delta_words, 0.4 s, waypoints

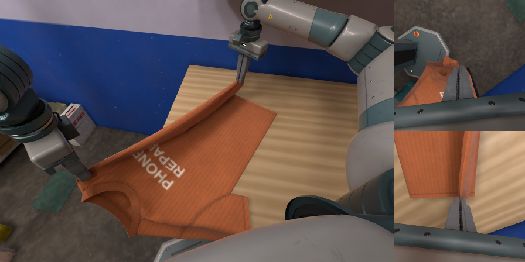R 178 427 602, 4 100 4, -69 -1 72, 3. L -270 387 170, -4 100 -5, -70 0 72, 3. Base. Head -20 52. Camera 1346, 0 79 61, 100 0 0

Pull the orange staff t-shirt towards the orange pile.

R left 7 up 1 near 98 cw 10 close 3 L left 73 up 2 near 17 cw 9 tipleft 1 close 3
